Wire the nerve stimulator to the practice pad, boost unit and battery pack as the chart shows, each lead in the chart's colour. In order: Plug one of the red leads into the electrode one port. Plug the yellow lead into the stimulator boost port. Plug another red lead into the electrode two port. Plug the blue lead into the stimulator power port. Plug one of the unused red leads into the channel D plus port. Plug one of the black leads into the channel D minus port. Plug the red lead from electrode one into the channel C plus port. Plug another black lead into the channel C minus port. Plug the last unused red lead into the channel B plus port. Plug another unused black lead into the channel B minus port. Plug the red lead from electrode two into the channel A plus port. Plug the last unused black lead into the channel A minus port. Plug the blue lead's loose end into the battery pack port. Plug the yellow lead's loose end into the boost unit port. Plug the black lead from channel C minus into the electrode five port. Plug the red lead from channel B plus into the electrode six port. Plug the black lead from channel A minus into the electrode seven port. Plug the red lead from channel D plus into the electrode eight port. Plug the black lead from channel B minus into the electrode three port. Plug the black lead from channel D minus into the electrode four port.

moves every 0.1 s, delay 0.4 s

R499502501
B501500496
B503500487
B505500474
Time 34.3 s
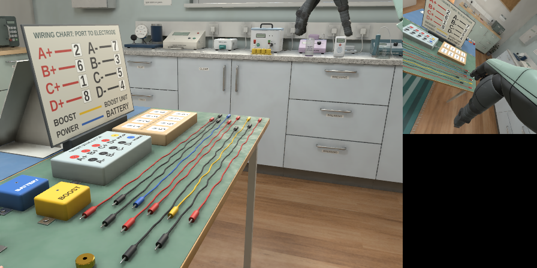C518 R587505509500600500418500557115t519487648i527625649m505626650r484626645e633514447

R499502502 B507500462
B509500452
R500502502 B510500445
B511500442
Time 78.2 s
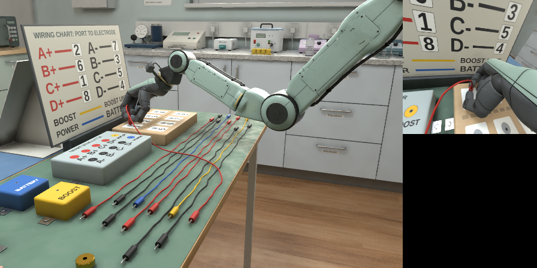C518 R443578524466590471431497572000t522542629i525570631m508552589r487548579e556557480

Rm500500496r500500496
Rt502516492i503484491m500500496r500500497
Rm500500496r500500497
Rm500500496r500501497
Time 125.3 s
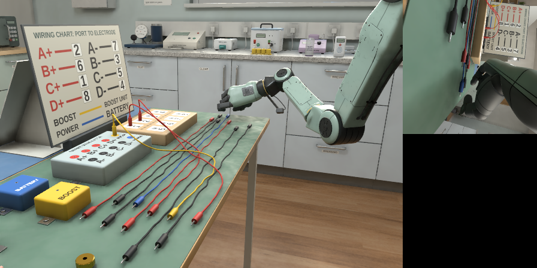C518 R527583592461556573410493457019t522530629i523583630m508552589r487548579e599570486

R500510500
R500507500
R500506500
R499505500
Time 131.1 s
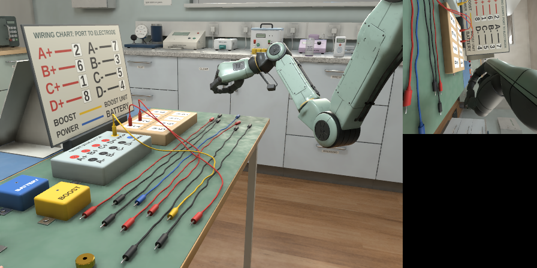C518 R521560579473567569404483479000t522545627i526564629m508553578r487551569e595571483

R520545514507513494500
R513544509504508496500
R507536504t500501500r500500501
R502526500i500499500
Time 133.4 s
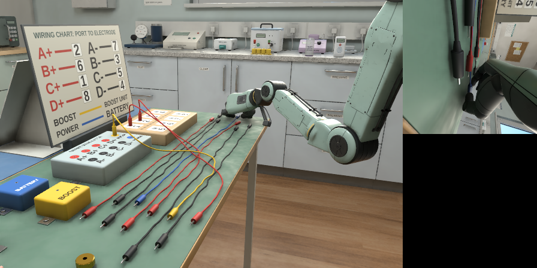C518 R538589591512556582402496517009t521537628i524576630m508553589r487548580e600576467

Rt502512495i502488494r500500497
R501505499t502511495i502489495m501500496r500501497
Rt502513494i503487494r500501497
Rt502513494i503486494m500500496r500501497
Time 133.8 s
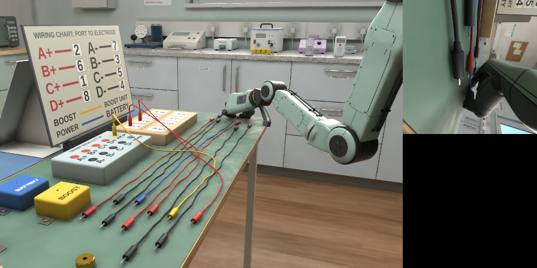C518 R538590591512556582402496517000t522544626i525570628m508553582r487548574e600576467

Ri502485493m500500497r500501497
R501508499t502514493i501485493m500501497
hold
R501506500i503485492r500502499
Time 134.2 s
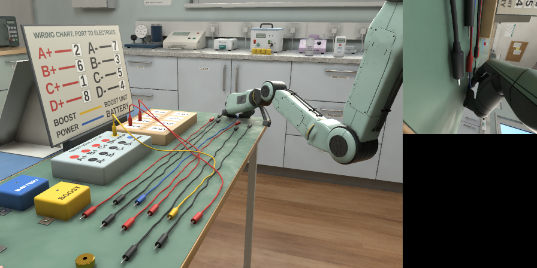C518 R538589591512556582402496517000t522545627i527570629m508553579r487550571e600576467

R501506498t502515492i500484491
R500497495499500498500
R498484490499500498500
R491465484498501500500
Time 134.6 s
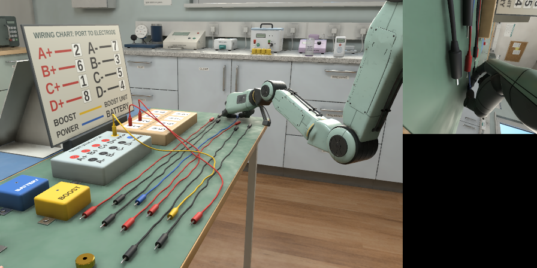C518 R537588591512555583402495517000t522545627i530569630m508554576r487551568e600576468

R483454476495502502500t504515492i496484491
R475453470490503505500
R470456466486504507500
R467460464484505508500
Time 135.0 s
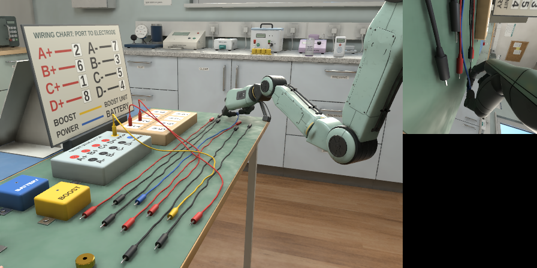C518 R536581587513557581402496518000t521545627i531569630m508554576r487552568e599576468

R465462462482505508500t506516491i497484489
R463467460481506509500
R461474458480506510500
R460484456480506510500i502485491
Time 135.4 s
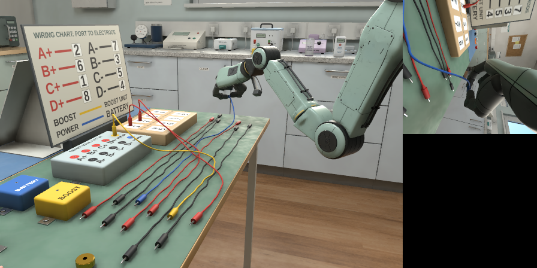C518 R524562572511572569403491525000t521545628i531568631m508554576r487552568e590573474

R459490455479506510500
R458495454479506510500
R458498455480506510500i495485489
R459500455480505510500
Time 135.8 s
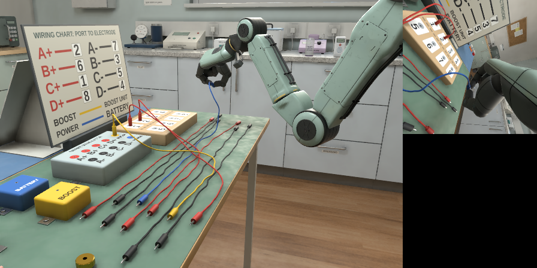C518 R505551550503591541409486538000t525544629i531568631m508554576r487552568e576567480

R460501454480505510500
R460503455480506510500t504517490i502485491
R459505455480506511500
R460508455480506511500
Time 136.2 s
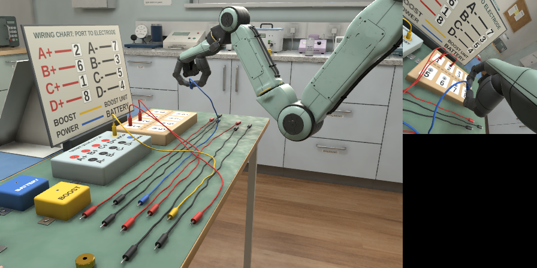C518 R487550529492599512414487550000t524544629i525568630m508554576r487552568e567563479

R461511456479506511500
R462516456479506511500
R463521458481506511500
R469530465486504508500
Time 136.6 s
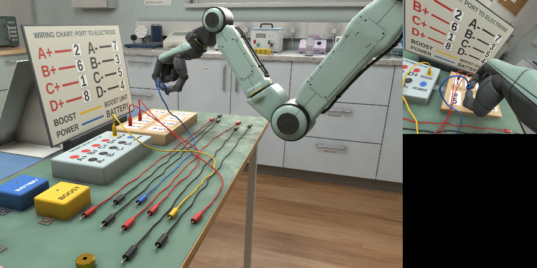C518 R468552508477596484422492561000t524544629i524568630m508554576r487552568e562562474

R477538473491502505500
R488537486
R497529496499501502500
R501516500
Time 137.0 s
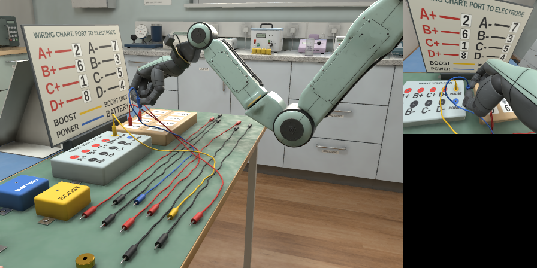C518 R455560491466587464426499568000t524544629i525568630m508554576r487552568e564565467

R501507500t502516490i502488493r500500499
Rt502512493i502491496m500501499
Rt502508495i501495497
hold
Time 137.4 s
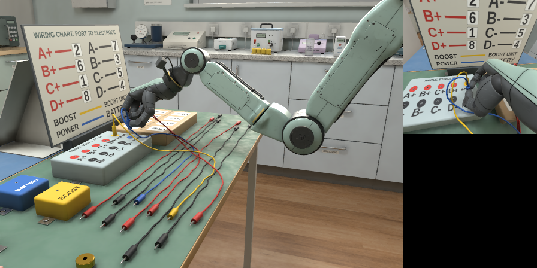C518 R451572487463584461427500569000t524544629i525568630m508554576r487552568e568568464

Rt501508495
Rm500499500
hold
Ri501493497
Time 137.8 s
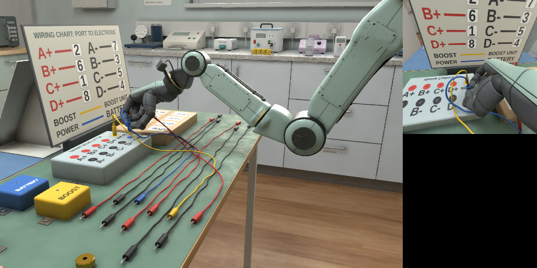C518 R451572487463584461427499569000t525544629i525569630m508555575r487552567e568568464

hold
R500501500500500501500
R501501500498500504500t500507497i501494498
R502502501495499507500t500506497m500500501
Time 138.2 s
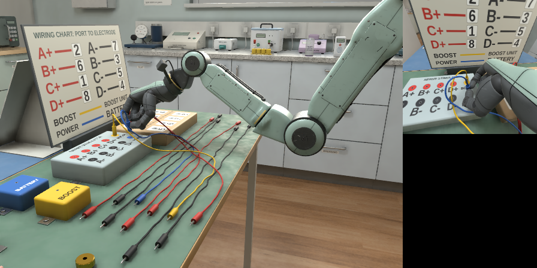C518 R451572487463584461427499569000t525544628i524569630m508554575r487552567e569568464

R503503501493499508500
R502503500494500508500i501494497
R501501500497500505500t500505497i501495497
hold
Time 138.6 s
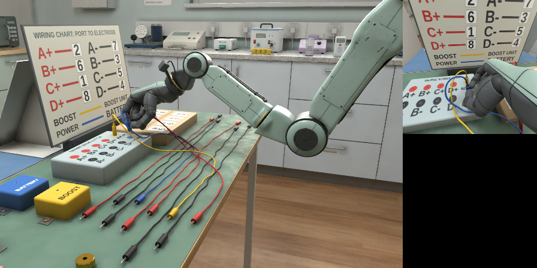C518 R452572487458581458427498568000t524544628i524569631m508554575r487552567e571569464

Rt500505498
hold
hold
hold
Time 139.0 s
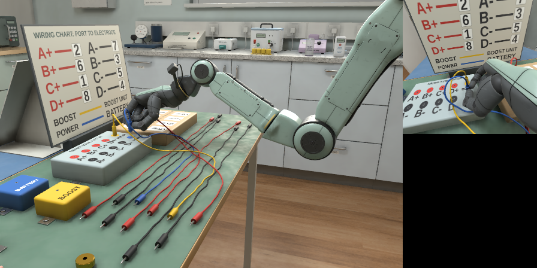C518 R452572487453575454427496568000t524544628i524569631m508554576r487552567e575571464

hold
R500503499498500500500
R500505499496500500500
R500506499
R500505499
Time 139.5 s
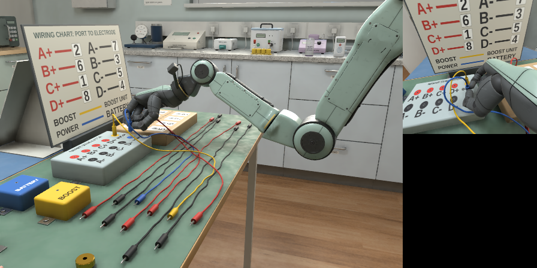C518 R452572487453575454427496568000t524544628i524569631m508554576r487552567e575571464

R500505500
R500505500
Rt500505497
Rt500507496i501494497
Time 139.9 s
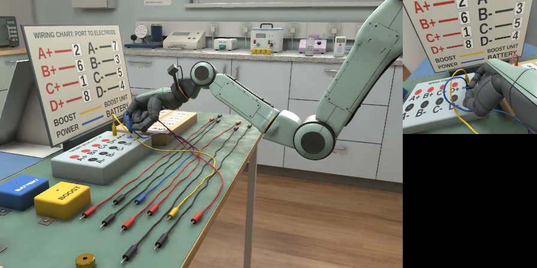C518 R452574487453573451427499568000t524544628i524569630m508554576r487552567e575571464

Rt500508496i502493497
Rt500509496i502492496
Rt500510495i502490495
Rt500508495i501491495
